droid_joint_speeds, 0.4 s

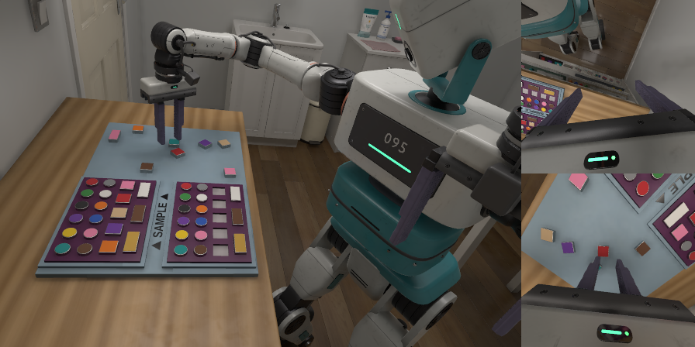R joints 76 85 -65 102 -88 102 -81, 381 -485 66, 0 0 -100, 99 13 0, 38. L joints 146 51 -105 112 133 -104 62, 320 220 264, 0 0 -100, 0 100 0, 128. Torso joints 302. Base. Camera 690 287 562, -53 -62 -58, -82 55 15

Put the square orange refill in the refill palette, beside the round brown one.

[-0.01, -0.14, 0.04, -0.77, -0.19, 0.03, 0.05, 0.70, 0.00, 0.00, 0.00, 0.00, 0.00, 0.00, 0.00, 0.00, 0.000, 0.000, 0.000, 0.000]
